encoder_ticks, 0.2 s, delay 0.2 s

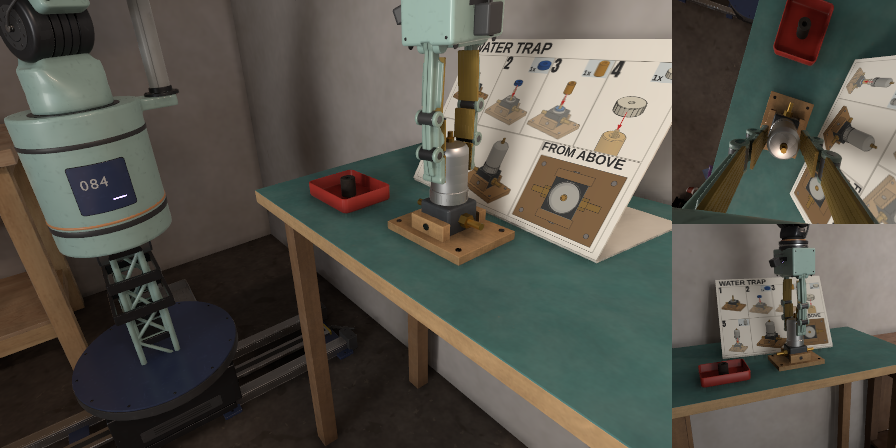R joints -30 49 85 0 45 20, 800 443 125, 0 0 -100, -17 98 0, 62. Torso joints 162. Camera 1244 -16 330, -78 45 -43, 53 84 -9
1708,2608,3019,2050,2565,2274,62,162

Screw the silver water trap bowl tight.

1708,2608,3019,2050,2565,2100,62,162
